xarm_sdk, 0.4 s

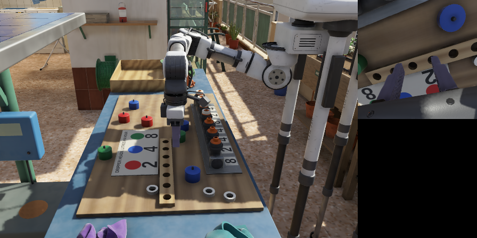R 609 315 104, -1 -1 -100, 2 100 -1, 46. Base. Camera 576 1125 548, 3 -91 -42, -100 -3 0
arm.set_servo_cartesian([609.3, 314.6, 103.9, -179.3, -0.5, 178.6])
arm.set_gripper_position(354)
base.move(0.0, 0.0, 0.0)

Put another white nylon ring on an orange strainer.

arm.set_servo_cartesian([653.3, 409.9, 79.7, -179.7, 0.0, 180.8])
